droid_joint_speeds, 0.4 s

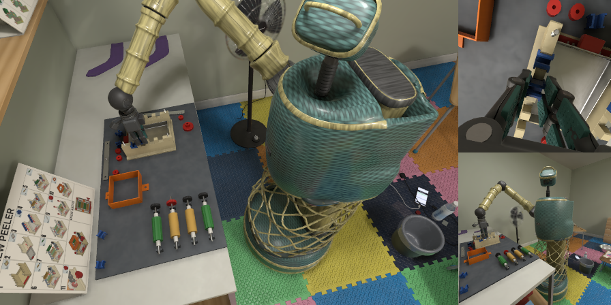R joints 140 28 21 110 -49 -48 36, 701 -242 118, -2 2 -100, 3 -100 -2, 23. Torso joints 555. Base. Camera 434 568 1012, -9 -58 -81, -98 20 -4

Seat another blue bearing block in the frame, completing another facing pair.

[-0.03, -0.01, -0.01, 0.00, -0.01, 0.04, 0.00, 0.89, 0.000, 0.000, 0.000, 0.000]
